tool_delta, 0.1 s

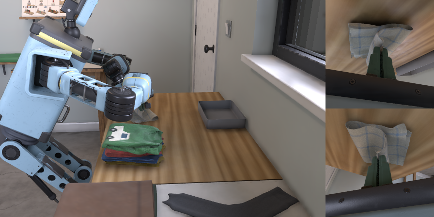R -103 537 1405, -3 81 58, -80 34 -50, 2. L -144 541 1479, 52 82 -24, 79 -34 51, 3. Base. Camera 602, 0 36 93, 100 0 0

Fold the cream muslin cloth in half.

R503506505500500501498 L504495505501499501503 B500500500
